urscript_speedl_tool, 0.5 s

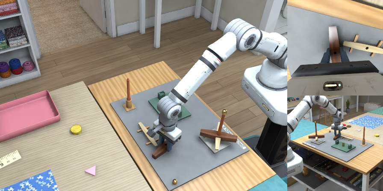R 95 1029 809, -1 100 -1, -72 0 69, 30. Base. Camera 1953, 0 68 74, 100 0 0

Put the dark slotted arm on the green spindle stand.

speedl(in_tool([-0.004, 0.004, -0.031, -0.02, 0.00, -0.05]), a=5)
rq_move(255)
set_base([0.000, 0.000, 0.000])
